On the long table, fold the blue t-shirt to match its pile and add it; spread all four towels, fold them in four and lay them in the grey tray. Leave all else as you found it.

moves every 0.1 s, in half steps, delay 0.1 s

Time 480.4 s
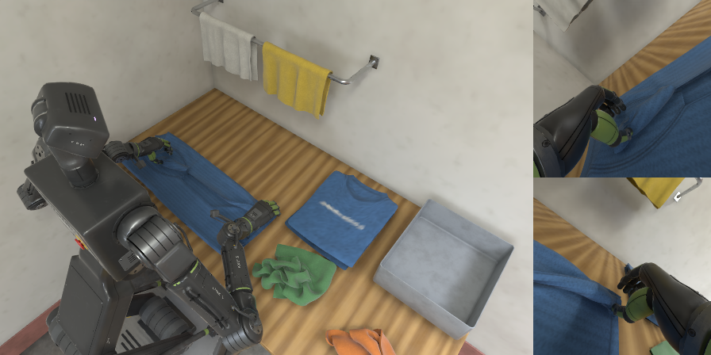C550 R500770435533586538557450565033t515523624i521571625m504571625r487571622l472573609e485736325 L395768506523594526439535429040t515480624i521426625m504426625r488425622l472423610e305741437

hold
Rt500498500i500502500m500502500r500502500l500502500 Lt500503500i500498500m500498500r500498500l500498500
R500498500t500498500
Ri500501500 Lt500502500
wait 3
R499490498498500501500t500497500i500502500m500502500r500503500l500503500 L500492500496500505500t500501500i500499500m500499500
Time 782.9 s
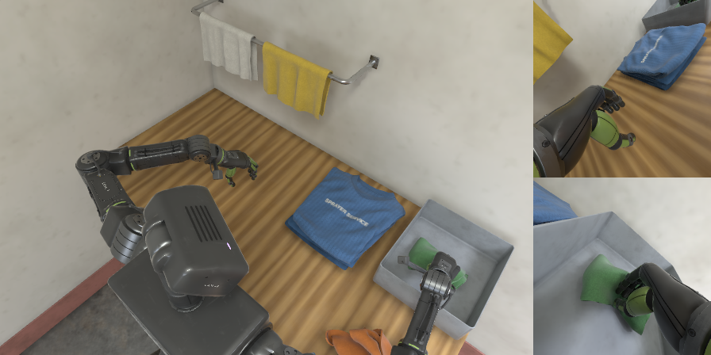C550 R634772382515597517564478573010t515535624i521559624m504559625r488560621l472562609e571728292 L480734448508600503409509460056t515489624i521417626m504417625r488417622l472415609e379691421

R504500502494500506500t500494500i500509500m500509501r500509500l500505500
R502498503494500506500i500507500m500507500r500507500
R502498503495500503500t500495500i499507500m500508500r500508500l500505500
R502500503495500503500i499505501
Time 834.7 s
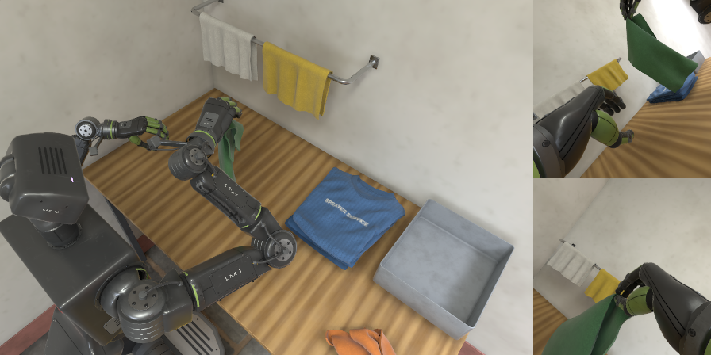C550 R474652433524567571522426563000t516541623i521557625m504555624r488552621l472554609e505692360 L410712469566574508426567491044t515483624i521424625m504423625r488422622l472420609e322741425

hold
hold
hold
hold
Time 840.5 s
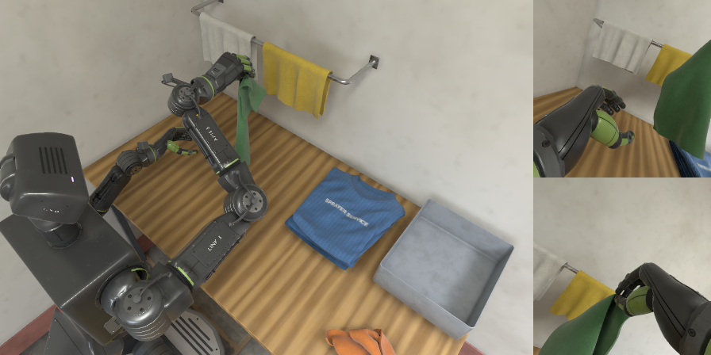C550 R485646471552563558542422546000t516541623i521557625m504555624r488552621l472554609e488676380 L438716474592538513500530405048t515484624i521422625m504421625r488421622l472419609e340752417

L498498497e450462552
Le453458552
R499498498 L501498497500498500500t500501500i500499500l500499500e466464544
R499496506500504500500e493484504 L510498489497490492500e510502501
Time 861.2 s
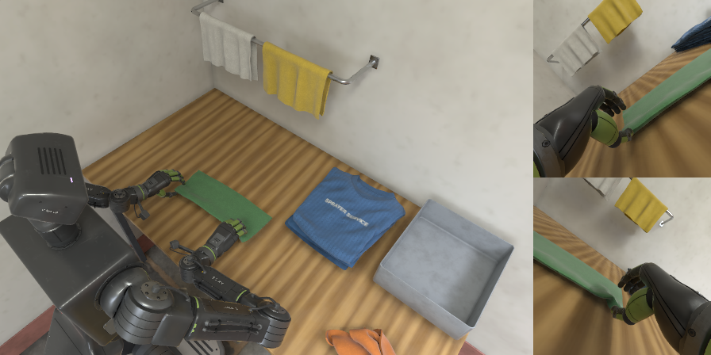C550 R472765412535580549546440565039t515520624i521574625m504574625r488574622l472576609e503727326 L416764462544580541442560445039t515480624i521426625m504426625r488426622l472424609e306718436

R497488492495500503500 L491482489496500505500
R496488493496498505500 L492484491496500505500
L496490493
R501496497500500500500
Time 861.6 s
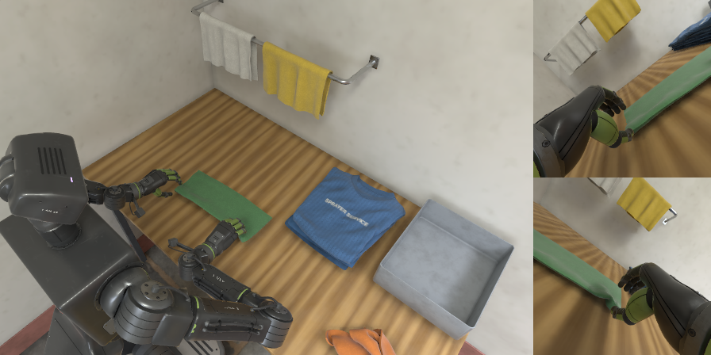C550 R471763411532583546548444568040t515520624i521574625m504574625r488575622l472577609e504726325 L413761460541583538439556444039t515480624i521426625m504426625r488426622l472424609e305714437

L501498497
hold
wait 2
R501490502497494502500t500499500i500501500m500501500r500501500l500501500 L500490500498502501500
R501480504492486503500t500498500i500502500m500502500r500502500l500502500e522470500 L500484500496504505500
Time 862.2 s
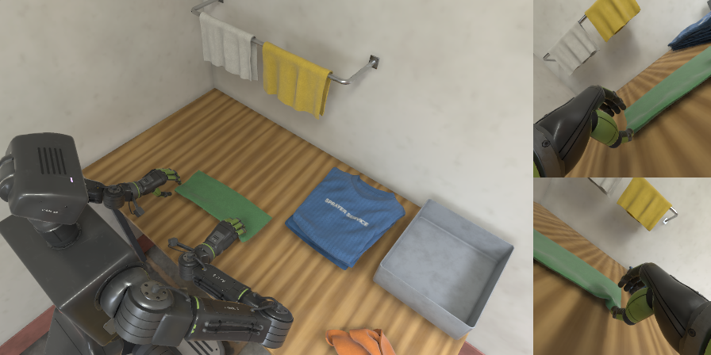C550 R471763411532583546548444568040t515520624i521574625m504574625r488575622l472577609e504725325 L413761460541583538439556443039t515480624i521426625m504426625r488426622l472424609e305714438

R502474506489484502500e529460500 L499480503494504506500
R502474506489482505500t500497500i500502500m500502500r500502500l500503500 L499478503494504506500
R502472511489480505500 L498476504495504508500
R503472512488478503500t500497500i500503500m500503500r500503500l500503500 L497476502494504509500
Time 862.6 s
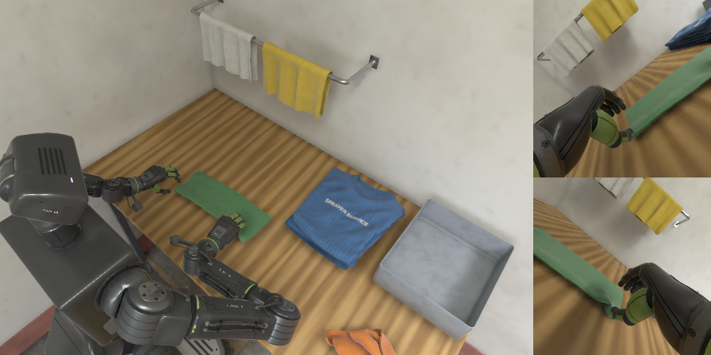C550 R471758414523588542539452579045t515517624i521577625m504577625r488577622l472580609e510717325 L413756461538587533434550443039t515480624i521426625m504426625r488426622l472424609e305708441

R503470515486476504500i500502500m500502500 L496474505494504509500
R501470516484476505500t500497500i500503500m500503500r500503500l500503500 L495474508494506509500
R499470520483474507500 L494472509491506508500
R498468523483472507500t500496500i500503500m500503500r500503500l500503500 L492470510490506511500
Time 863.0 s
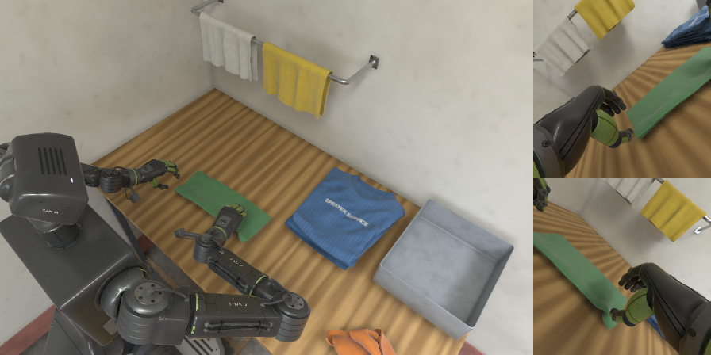C550 R471752418512593534525464590051t515514624i521580625m504580626r488580622l472583609e514706326 L412751463533591527429542443039t515480624i521426625m504426625r488426622l472424609e304699444

R499468524482470505500i500503500 L492470513490508511500
R499470527482468505500t501496500i500504500m500504500r500504500l501503500 L491468515492508510500
R496472531482466502500e507426533 L490468518492510510500
R496472534484466498500t500496500i500504500m500504500r500504500l500504500e502432539 L489470519493512512500
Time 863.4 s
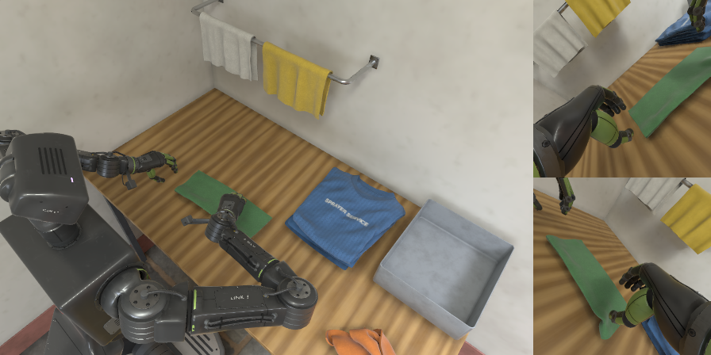C550 R471746424502597523503477597058t515510624i521584625m504584626r488584622l473586609e517691331 L410746466526595519422532446039t515480624i521426625m504426625r488426622l472424609e303690445

R492474536486468497500t500497500m500503500r500503500l500503500e497438543 L486472523495512510500
R492478536486468497500t500496500i500504500m500504500r500504500l500503499 L488472525494512509500
R494478538486470497500 L487474528494510509500
R494482538489472498500t500496500i500503500m500503500r500504500l500502499 L487478528495510508500
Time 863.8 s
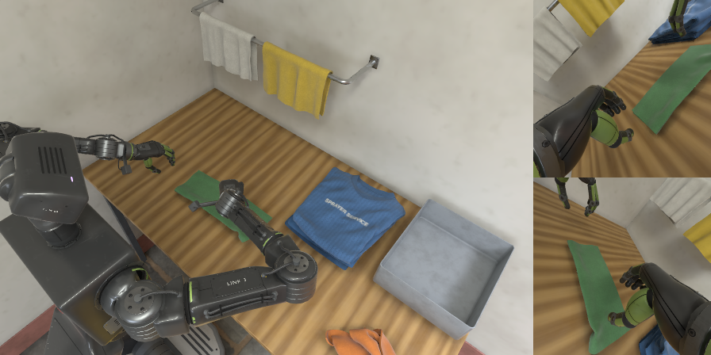C550 R469742431500599514482486597066t515507624i521587625m504587626r487588622l473589609e515678341 L407741471521597513416525451039t515480624i521426625m504426625r488426622l472424609e302684445

R492484536489474498500m500502500r500502500 L489478527497510507500
R493486533489476498500t500497500i500503500m500503500r500503500l499506498 L489478524496510505500
R493486533492478498500 L488482522494508506500
R494488530492480498500t500498500i500503500m500503500r500502500l499506498 L490484521497508507500
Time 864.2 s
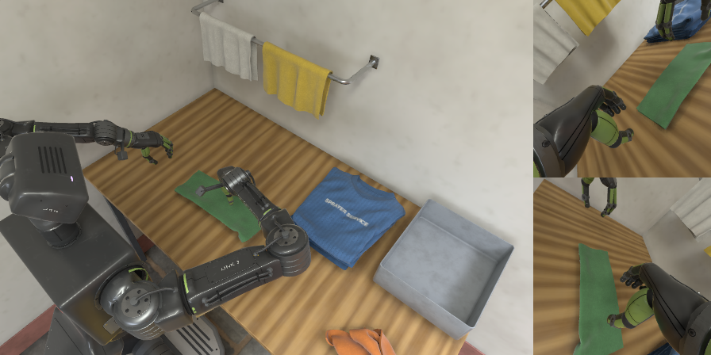C550 R468738441499600505462495592073t515503624i521591625m504591626r487591622l473591609e511673350 L404737478516598508412518457039t515480624i521426625m504426625r488426622l472424609e302682445

R493490526493482497500t500498500 L492486520497506507500
R494492523494484499500r500501500l500502499 L492486520498506504500
R497496514 L495490510499504503500
R499498503499498498500
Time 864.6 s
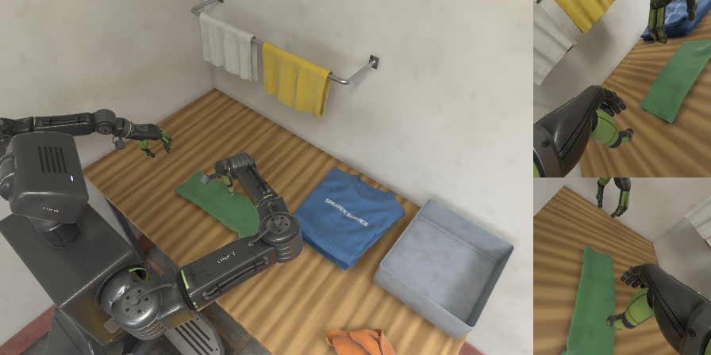C550 R467737446500600500452500588076t515501624i521592625m504592625r487592622l472594608e508674357 L402735482513599506409515460039t515480624i521426625m504426625r488426622l472424609e302683446

L499498496500500500500
R499496496 L499498496
hold
R499502498501498502500r500501500
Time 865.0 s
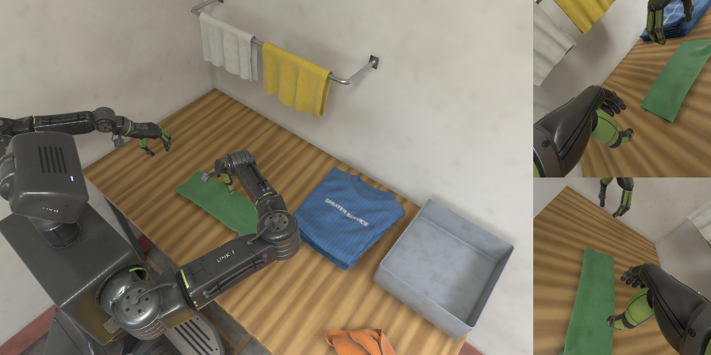C550 R467737446500600500452500588076t515501624i521592625m504593625r487593622l472594607e508674357 L402734482513599506409514460039t515480624i521426625m504426625r488426622l472424609e302683445

R491520508501490502500
R484540515500482500500t500499500i500501500m500501500
R480552518500478500500
R481554515500476500500t500499500r500501500l500501500
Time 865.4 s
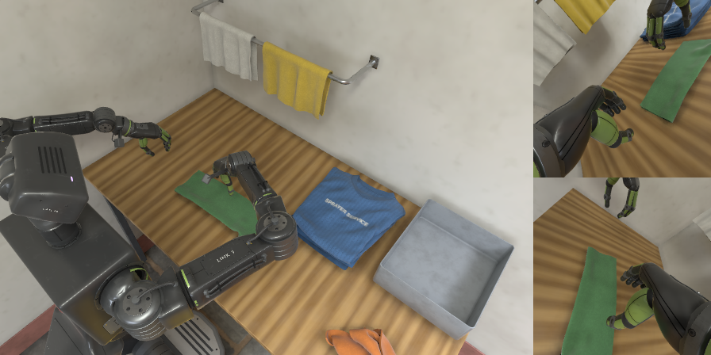C550 R464745449500600500442500582078t515501624i521593625m504593625r487593622l472594607e505681361 L402735482513599506409514460039t515480624i521426625m504426625r488426622l472424609e302683446

R484554513500476500500t500499500
R488554510502478499500i500501500m500501500r500501500l500502499e476544525
R491554508502480499500e475542524
R492556505500480500500e473546520
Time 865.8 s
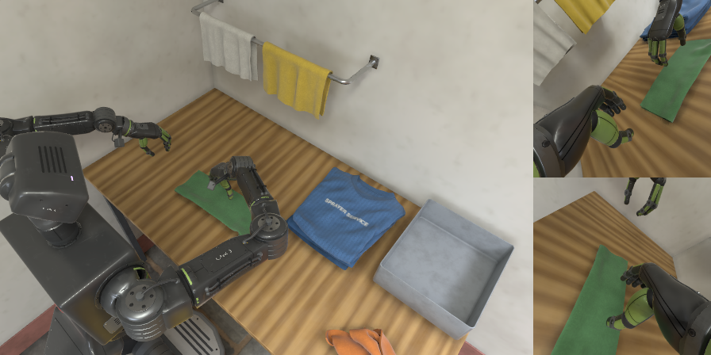C550 R461757452500600500429500570079t515500624i521594625m504594625r487594622l473594607e500692367 L402735482513599506409514460039t515480624i521426625m504426625r488426622l472424609e302683446

R493556504501484502500e473546518
R496554501500488500500e475540514
R497530499502492499500l499503499e485524510
R499508498
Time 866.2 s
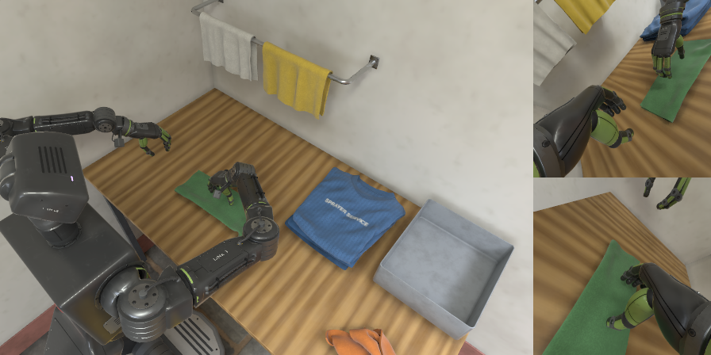C550 R459768453499600500422500563080t515500624i521594625m504594625r487594622l473593608e496700369 L402735482513599506409514460039t515480624i521426625m504426625r488426622l472424609e302683445

hold
hold
R503508498
R503518498
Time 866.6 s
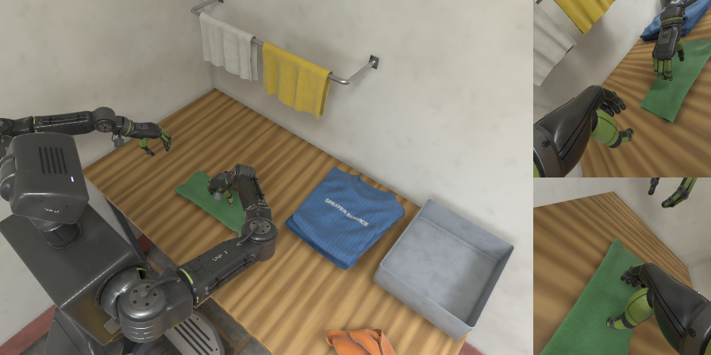C550 R459768453500600500422500563080t515500624i521594625m504594625r487594622l472596607e496700369 L402734482513599506409514460039t515480624i521426625m504426625r488426622l472424609e302683445

R502522499
R502518499500502500500
R501510497
hold
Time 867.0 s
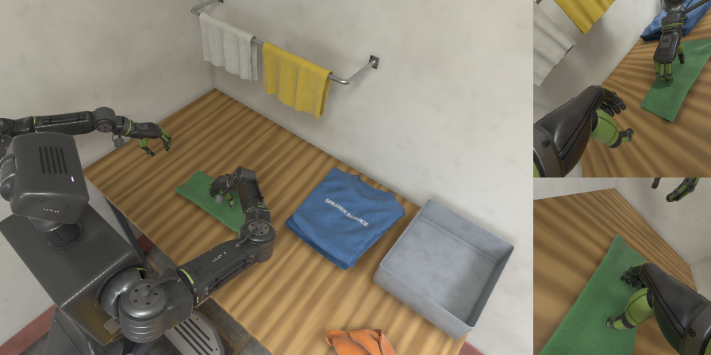C550 R460773453499600500423500563080t515500624i521594625m504594625r487594622l472596607e494703369 L402735482513599506409514460039t515480624i521426625m504426625r488426622l472424609e302683446

R501498497
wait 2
R501500497
R501502497
hold
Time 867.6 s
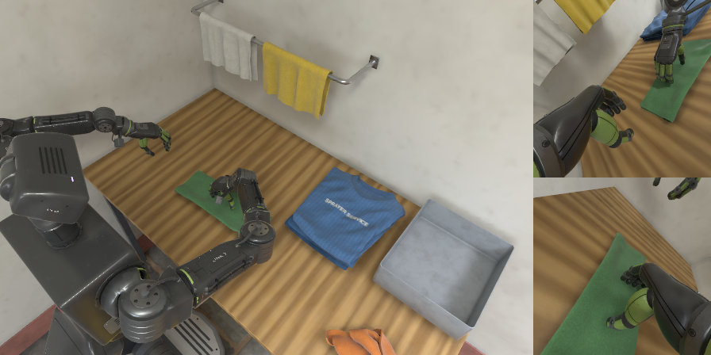C550 R460774453500600500423500563080t515500624i521594625m504594625r487594622l472596607e494703369 L402734482513599506409514460039t515480624i521426625m504426625r488426622l472424609e302683446

R501500497
R501500497
R501500497
R501502497m501500500
Rt500501500r500497500l500497501
Rt500508501i499497501m500498500r500495500l500495502
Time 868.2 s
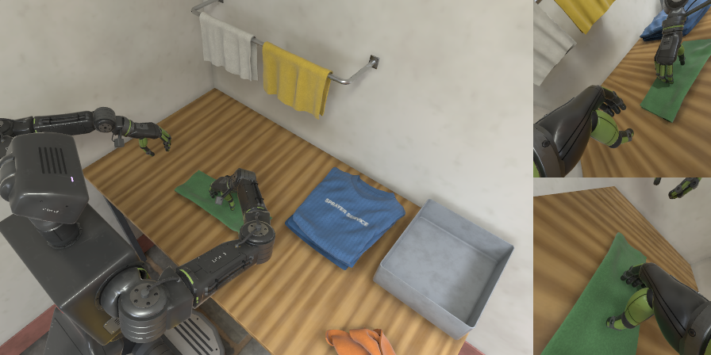C550 R460774453500600500423500563080t515500624i522594625m504594625r487594622l472595607e494704369 L402734482513599506409514460039t515480624i521426625m504426625r488426622l472424609e302683446

R501502497t500515501i499493501m500496500
Rt501519501i499490501m500495500
Rt501516500r500498500
Rt501509499i500494500m500496500r500497500l501497501
